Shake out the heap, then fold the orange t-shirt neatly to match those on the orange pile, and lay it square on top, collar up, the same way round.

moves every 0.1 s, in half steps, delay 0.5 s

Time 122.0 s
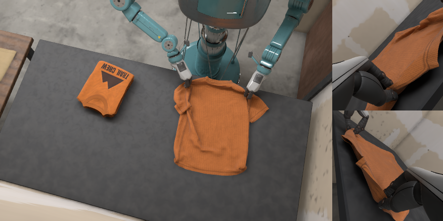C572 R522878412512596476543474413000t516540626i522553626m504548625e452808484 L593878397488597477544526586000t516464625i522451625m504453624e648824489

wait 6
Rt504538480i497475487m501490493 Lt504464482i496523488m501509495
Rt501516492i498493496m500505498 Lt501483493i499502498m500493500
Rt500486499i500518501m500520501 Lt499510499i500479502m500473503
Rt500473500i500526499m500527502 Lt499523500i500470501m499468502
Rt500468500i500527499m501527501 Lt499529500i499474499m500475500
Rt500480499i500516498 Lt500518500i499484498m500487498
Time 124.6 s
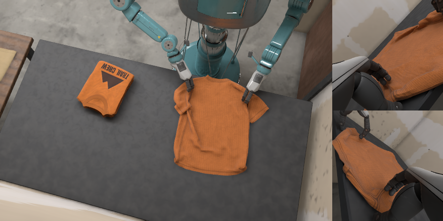C572 R522878413512597477543474413052t515513624i521581625m504580625e452808484 L593878398488597477544526586052t515487624i521419625m504420625e648824489

R491474519500498502500e478480505 L511474515
R485470513504494502500e472468492 L512470507502500498500
R480464507506492504500e467456484 L512466501
R472458504508488504500e463446482 L516458497504500498500
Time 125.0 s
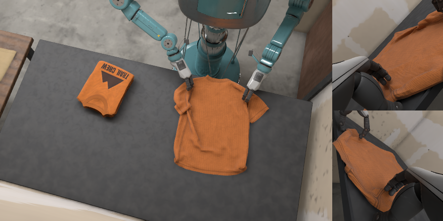C572 R521876415512597477543474413052t515513624i521581625m504580625e450807486 L593876400488597477544526586052t515487624i521419625m504420625e649823491

R462450506510486507500 L520452495506500498500
R451442507510486507500 L525444491504500498500
R444436507510488507500 L529436490504500496500
R437432508510488505500 L533430490506500496500
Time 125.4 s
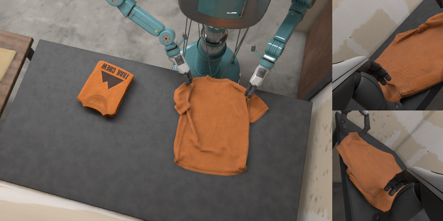C572 R518870418510597479546477414052t515513624i521581625m504580625e445801485 L596870402489597478544525586052t515487624i521419625m504420625e652821493

R441434508510488505500 L531434490
R450444505508490504500 L527444490502500498500
R466462502506494502500 L519462491502500498500
R484482501
